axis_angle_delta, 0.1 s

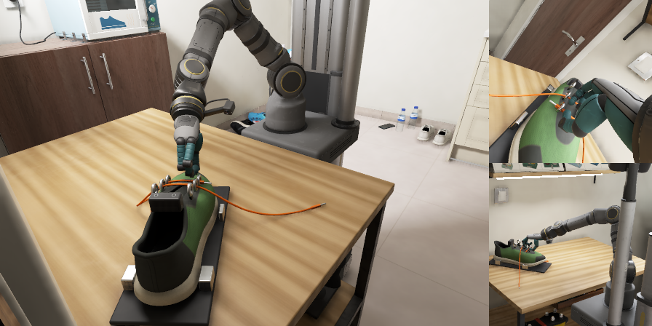R 595 155 904, 28 26 -92, 74 55 38, 6, tips 15 26 90, 15 52 91, 5 37 62. Base. Camera 893 537 1193, -66 -57 -48, -64 77 -4

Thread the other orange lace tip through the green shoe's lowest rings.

position: -0.8 0.5 0.8; rotation: -0.79 -0.61 0.07 7.1; gripper: 0.6; thumb: 0.0 0.0 0.0; index: 0.0 0.0 0.0; middle: 0.0 0.0 0.0
base: 0.0 0.0 0.0
